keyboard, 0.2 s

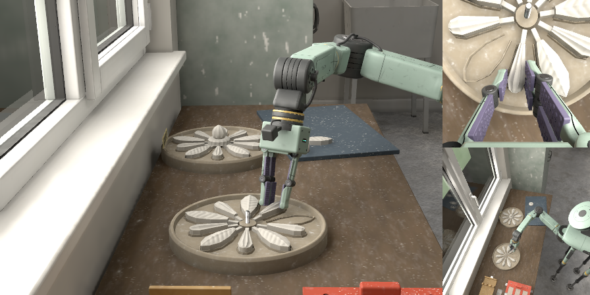R 93 532 1281, -17 94 -29, -85 1 52, 25. Base. Camera 582, -1 31 95, 100 3 0

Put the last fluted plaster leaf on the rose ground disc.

> z10
